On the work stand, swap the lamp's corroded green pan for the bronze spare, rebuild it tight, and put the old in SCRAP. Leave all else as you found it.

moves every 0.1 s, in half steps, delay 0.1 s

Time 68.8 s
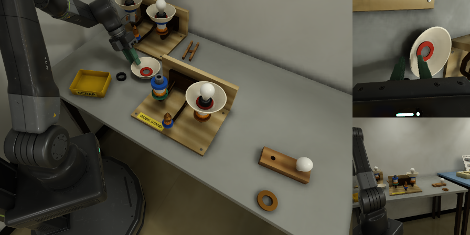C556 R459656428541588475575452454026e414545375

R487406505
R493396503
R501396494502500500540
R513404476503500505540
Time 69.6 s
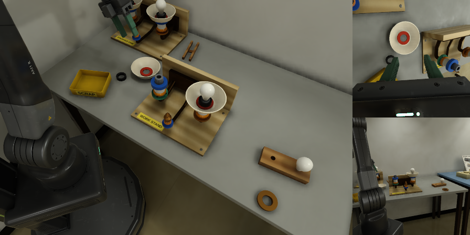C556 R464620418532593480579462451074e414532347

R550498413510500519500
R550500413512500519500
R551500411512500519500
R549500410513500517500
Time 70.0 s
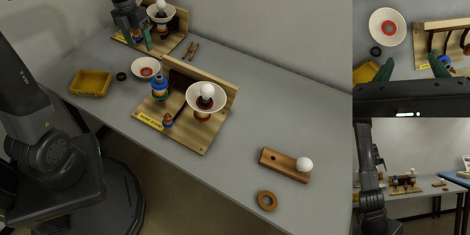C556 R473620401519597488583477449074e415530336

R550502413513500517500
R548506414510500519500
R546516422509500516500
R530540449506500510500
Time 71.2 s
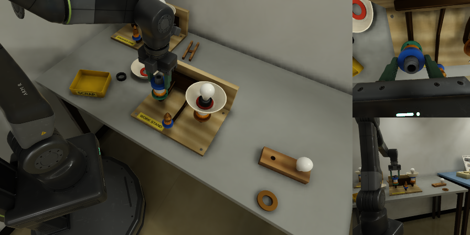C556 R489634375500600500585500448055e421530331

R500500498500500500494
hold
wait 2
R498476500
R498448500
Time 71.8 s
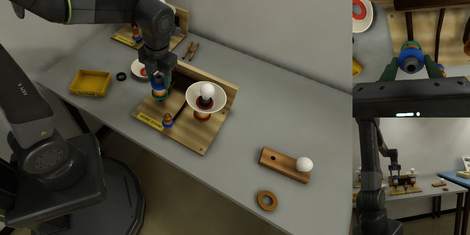C556 R489632375500600500585500448055e420529330

R496424501
R488420508
R459456526
R433504544
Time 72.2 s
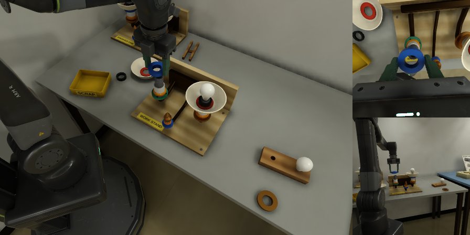C556 R484618378500600500585500448055e415529325

R423530552
R423540552
R430554546
R442570538
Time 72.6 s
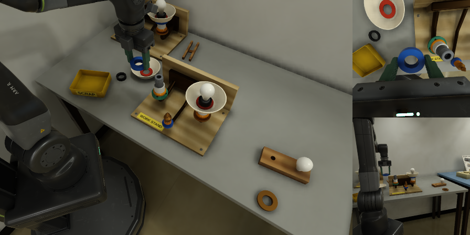C556 R468627389500600500585500448055e413528326

R461586526
R476594515
R488598506
R498596500
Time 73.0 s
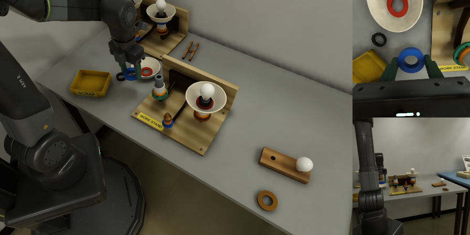C556 R462647393500600500585500448055e417530337

R500580498
R500560498
R498542498
R500526498500502500520
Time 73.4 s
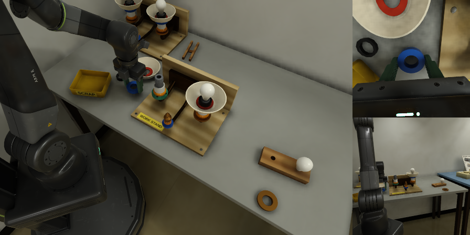C556 R462661393500600500585500448055e421533346

R500512498
hold
hold
hold
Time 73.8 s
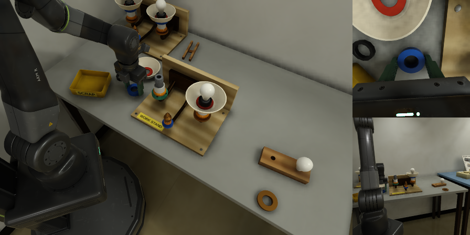C556 R462664393500600500585500447075e423534349

hold
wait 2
R500476498
R500448498
R498424500
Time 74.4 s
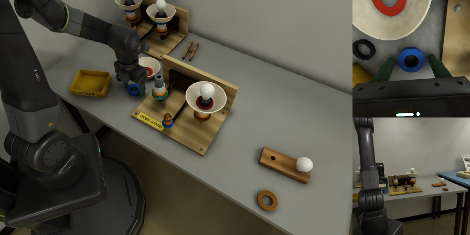C556 R462660393500600500585500447075e421532345

R500408500
R500400498
R500400498
R505400495
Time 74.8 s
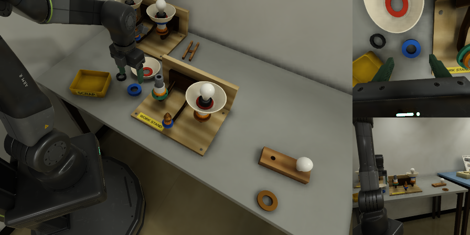C556 R462639393500600500585500447075e414529331

R514404491500498500488
R534418477
R556438461
R572464451
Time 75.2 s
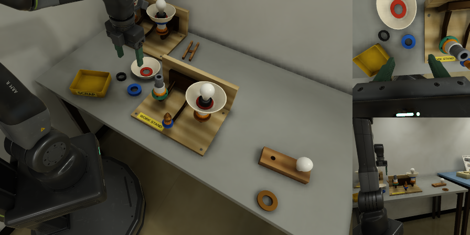C556 R466622391500600500585500448063e411528324

R580490446
R577518448
R568544454
R544572469
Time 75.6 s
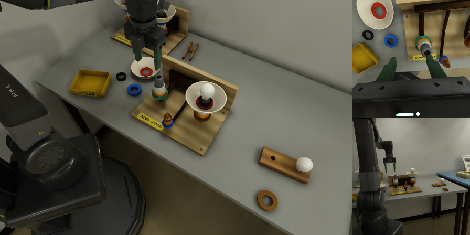C556 R482618379499600501585501448063e414528325

R520590484
R505586495
R500572498
R498550500
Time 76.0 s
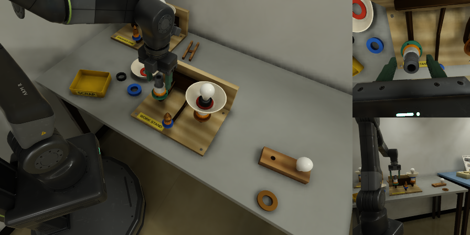C556 R489638375499600500585501448063e423530333

R498532500500500498476
R500516498
R500504498
hold
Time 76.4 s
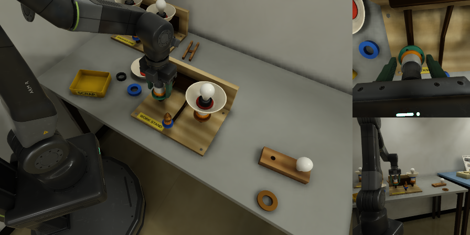C556 R489644375500600500585500448063e425531335

hold
hold
hold
hold
R498472500500500500494
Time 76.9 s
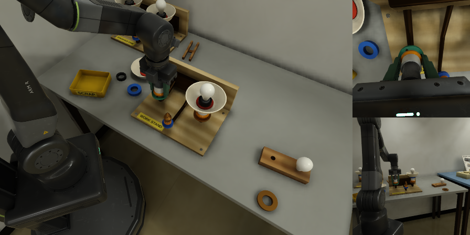C556 R489644375500600500585500448044e425531335

R498444500
R500424500
R500414500
R500408498
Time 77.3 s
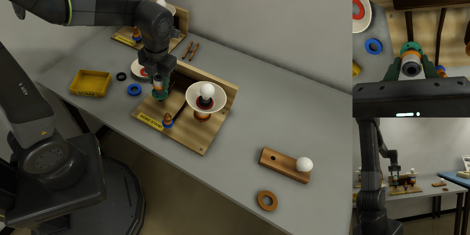C556 R489633375500600500585500448044e421530331

R496412499
R477446501
R457484501
R451514501
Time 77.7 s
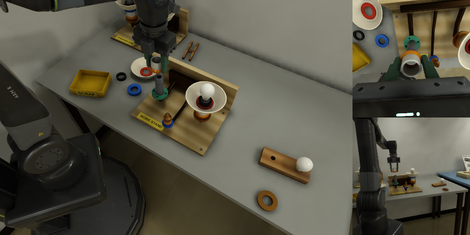C556 R487616375500600500585500448044e414528325

R452530502
R454538502
R455538500
R455536500
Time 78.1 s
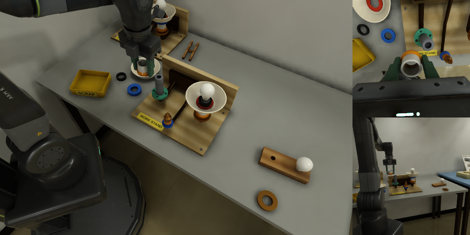C556 R475623376500600500585500448044e409528320

R454536502
R454538502
R455538500
R455536500
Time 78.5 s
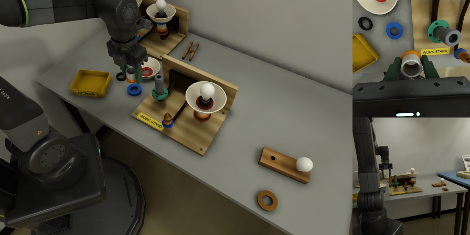C556 R465631376501600500585499448044e408528318

R456536503
R458538503
R461540501
R467544499
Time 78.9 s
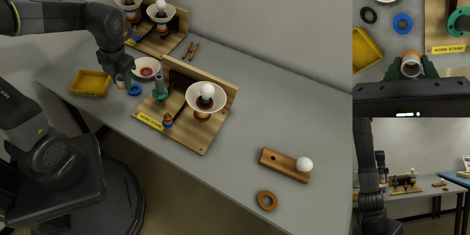C556 R455640377501600500585499448044e408528318

R476550499
R484558500
R492562500
R498560500
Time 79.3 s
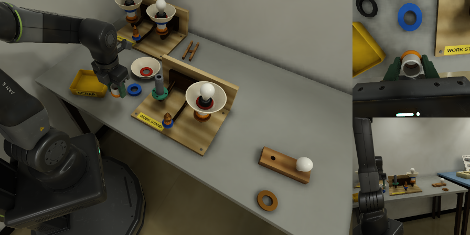C556 R450652377500600500585500448044e411528326

R500556500
R500542498
R500528500500500500519
R498514498
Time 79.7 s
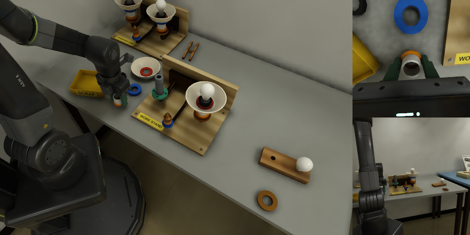C556 R450663377500600500585500448044e415530336

hold
hold
hold
hold
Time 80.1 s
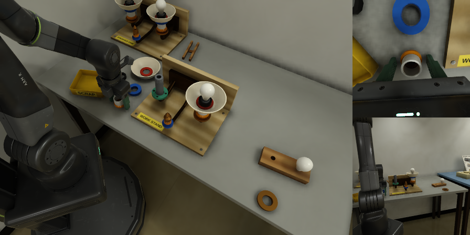C556 R450664377500600500585500448063e415530336

R502474500
R502448500
R500422498
R500406500
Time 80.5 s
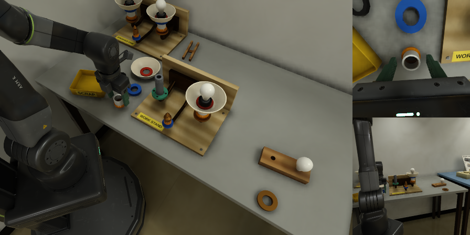C556 R450656377500600500585500448063e413529330

R500398500
R504398499500500500514
R519402498
R537410498
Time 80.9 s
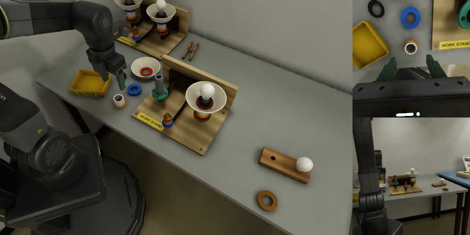C556 R451634377501600500585500448063e406528313

R564430498
R585454496
R599478497
R603494496
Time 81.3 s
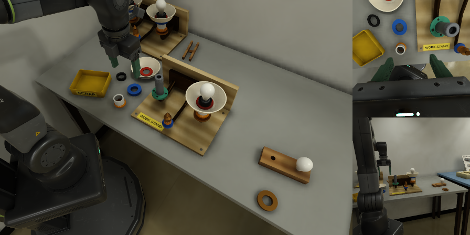C556 R469620376500600500585500448077e406528316

R599514496
R591534496
R562564497
R531588497
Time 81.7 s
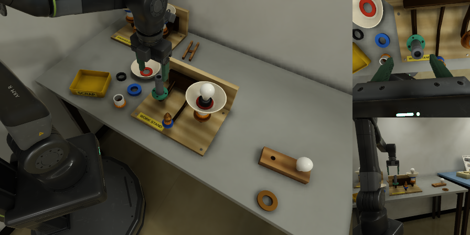C556 R486625375500600500585500448077e415529326

R511590498
R502576498
R498554500
R498532500500502500474
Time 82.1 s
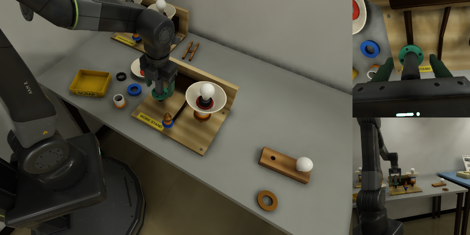C556 R489644375500600500585500448077e425531335

R498514498500500500500
R498504498
hold
hold
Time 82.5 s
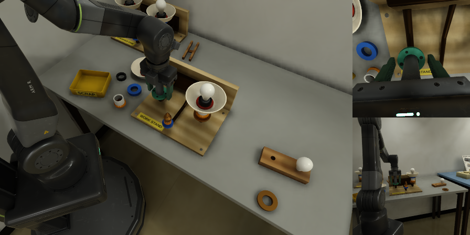C556 R489646375500600500585500448059e426531336

hold
hold
R500500500500500500492
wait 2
R500474500
R500448500
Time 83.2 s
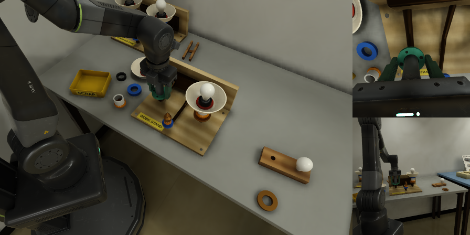C556 R489644375500600500585500448057e425531335

R498422498
R500404498
R500396500500496500500
R493404503500492500500
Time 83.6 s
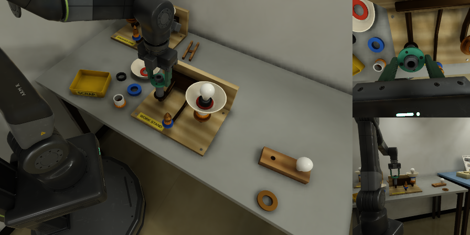C556 R489627375500600500586500448057e420529330

R462444512500488500500
R430488521500486500500
R414518528500486500500
R410534529500486500500
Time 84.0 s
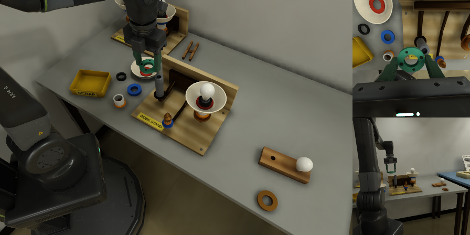C556 R478618379501600500590499456057e412528323

R410540529502486502500
R410540529502486502500
R410540529500486502500
R410540529500486500500
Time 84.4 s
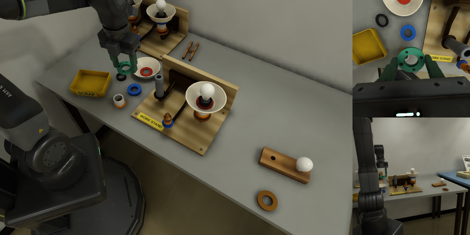C556 R456628386500600499595499468057e408528319

R410540529502486500500
R410540529502486502500
R410540529502488502500
R410540529502488502500
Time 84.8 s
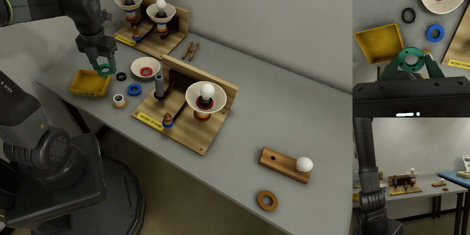C556 R436637393501600500597499477057e408528320

R411540529500486502500
R418540527500486502500
R445540518502490502500
R474536508502494502500
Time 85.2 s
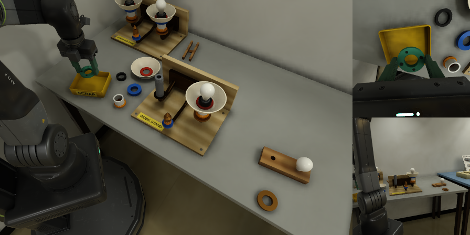C556 R420645398501600500599499486057e408528325

R491522502
hold
hold
hold
hold
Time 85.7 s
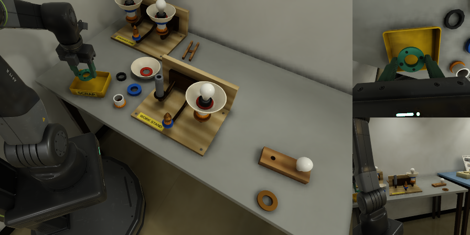C556 R418649398500600500599500488057e407529330

hold
R502500500
hold
R502498498
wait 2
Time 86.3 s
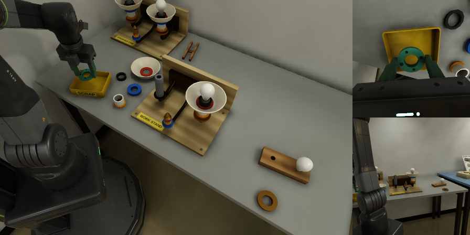C556 R418649398500600500599500488057e407529330

R504522501
R507544504
R507552504
R504548501500502498500
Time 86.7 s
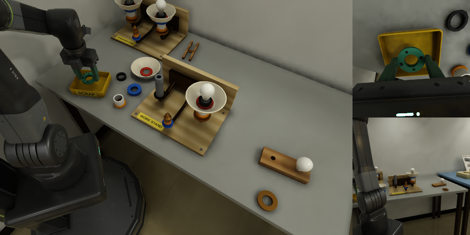C556 R419657399500600500599500488057e407530338

R500538500
R500524500500500500511
R500512498
hold
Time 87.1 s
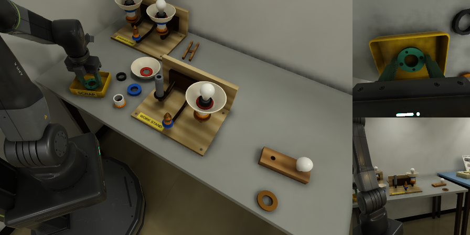C556 R419663399500600500599500487057e406531343

hold
hold
hold
R500474498
R502444498500502500500
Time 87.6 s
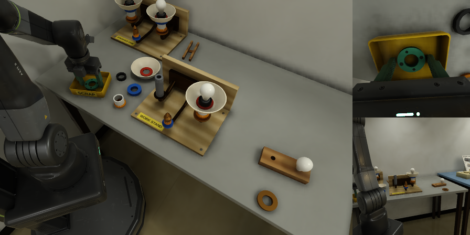C556 R419663399500600500599500488068e406531344

R502418498502506500500
R505404495500506500509
R520404484500506500500
R539414472500508500500
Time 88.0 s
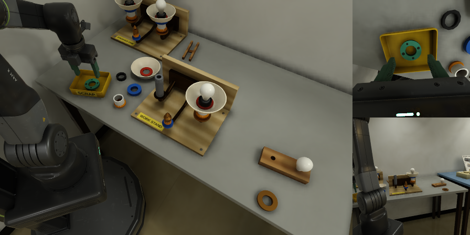C556 R419646399500600500599500485068e407529328

R559438456500508500500
R576464445500506500500
R583486439498506500500
R586498435498506500500
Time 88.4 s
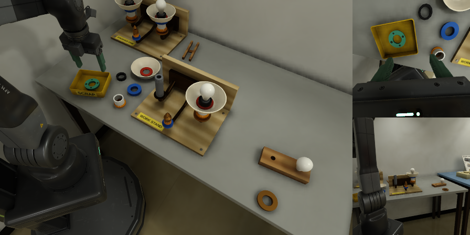C556 R432632390500600501598500479077e407528313

R586502435
R588502436500504498500
R588500436498506498500
R588500436498506498500
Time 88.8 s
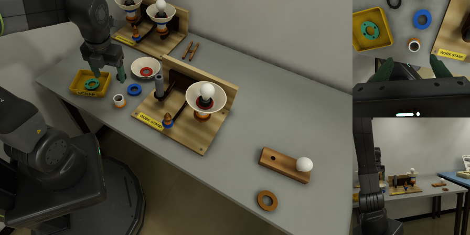C556 R451632376499600501597501476077e404529309

R588502438498506498500
R588502438498506498500
R588502436498506500500
R588502436498506500500
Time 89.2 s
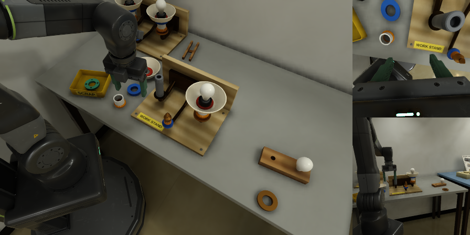C556 R472631360499600501596501470077e406528316

R588504436498506498500
R588502436498504498500
R588502436498504498500
R588502436498506498500
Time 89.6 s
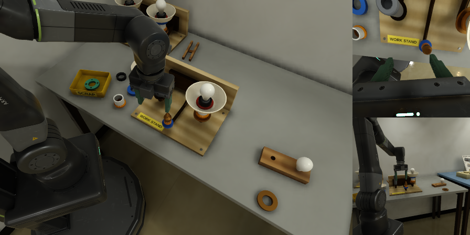C556 R489631348499600500594501467077e412528321

R588502436498506500500
R588502436498506500500
R586502435
R586502435500504498500
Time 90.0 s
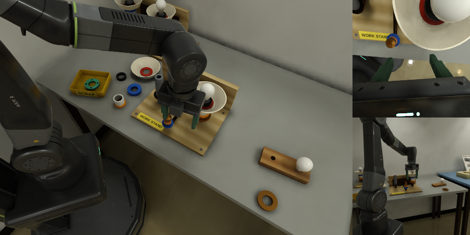C556 R510631332499600500593501462077e430531324

R588502438500506498500
R586502437498506500500
R584500437498506500500
R584500437498506498500
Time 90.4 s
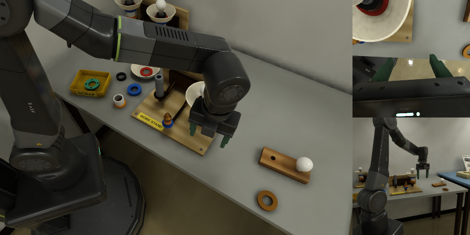C556 R527632320499600500591501459077e443534324

R584500437500506498500
R584500437500506500500
R584500437498506500500
R583504439498506498500
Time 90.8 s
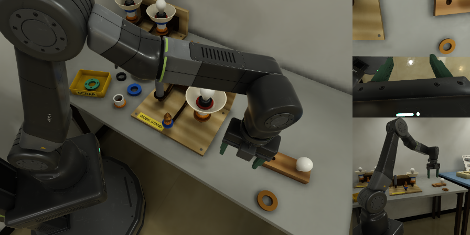C556 R546632306499600501589501455077e460542320

R579518442500506498500
R571536446500506500500
R554562461498506500500
R532580476498506498500
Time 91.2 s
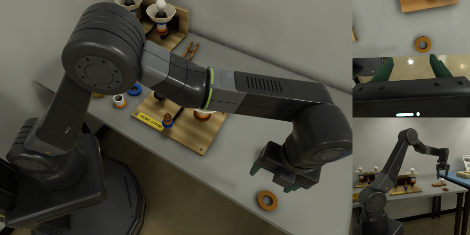C556 R564636293499600500587501451077e477554314

R512570490500506498500
R500548498
R498524502
hold
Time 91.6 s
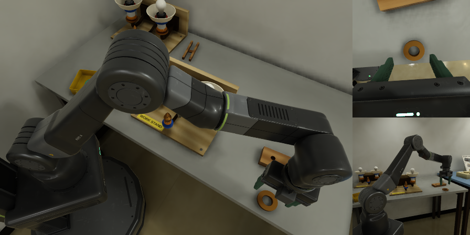C556 R569651289499600501585501448077e485560312

hold
hold
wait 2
R495496503
hold
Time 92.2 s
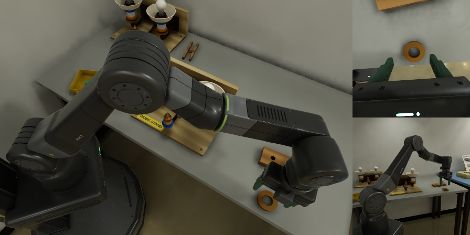C556 R569652290500600500585500448077e485560312

hold
hold
R505514497
R510530492
R508540493
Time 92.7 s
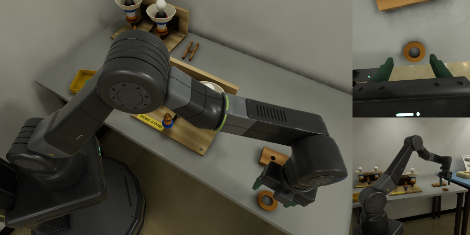C556 R569653289500600500585500448077e486561312

R500540498
R498532502
R498522502498500500474
R498510502
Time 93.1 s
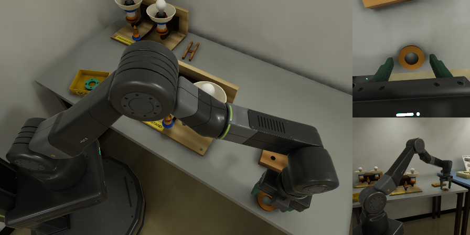C556 R570662288500600500585500448077e489565311

hold
hold
hold
hold
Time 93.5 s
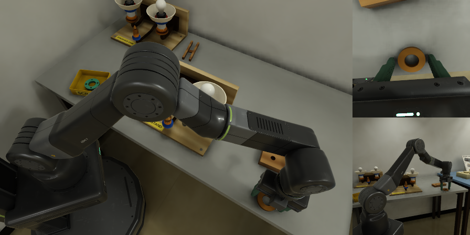C556 R570664288500600500585500448060e489565312

hold
hold
R498498502500500500492
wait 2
R498472500
R498442500
R498414502
